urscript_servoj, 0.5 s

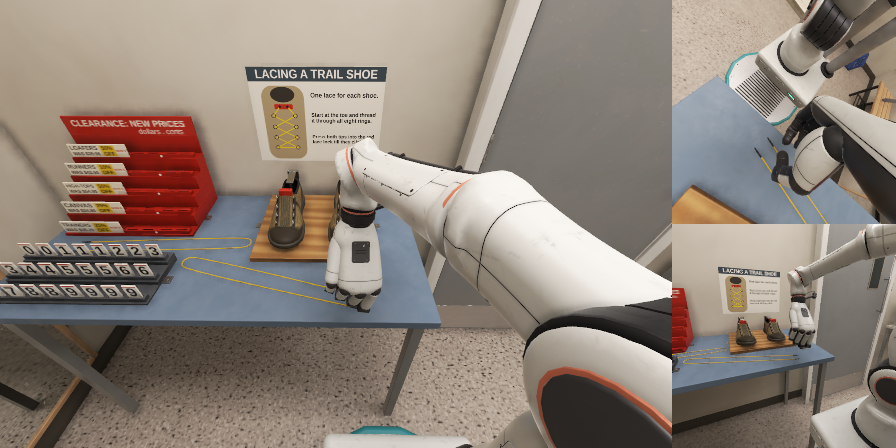R joints -17 -5 112 -25 104 155, 428 121 79, 37 13 -92, -92 -8 -38, 4, tips 25 48 154, 25 85 157, 9 62 105, -14 57 94, -30 55 85. Torso joints 310. Base. Camera 26 158 587, 78 1 -63, 2 -100 0
servoj([-0.2930, -0.0918, 1.9613, -0.4432, 1.8215, 2.6991])
rq_move(247)
set_thumb([0.025, 0.048, 0.154])
set_index([0.025, 0.085, 0.157])
set_middle([0.009, 0.062, 0.105])
set_ring([-0.014, 0.057, 0.094])
set_little([-0.030, 0.055, 0.085])
set_torso([0.310])
set_base([0.000, 0.000, 0.0000])

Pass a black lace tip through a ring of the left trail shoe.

servoj([-0.1847, 0.3004, 1.7181, -0.4405, 2.0894, 2.8128])
rq_move(248)
set_index([0.026, 0.085, 0.157])
set_middle([0.009, 0.061, 0.105])
set_ring([-0.014, 0.058, 0.094])
set_little([-0.030, 0.056, 0.084])
set_base([0.000, 0.000, 0.0001])
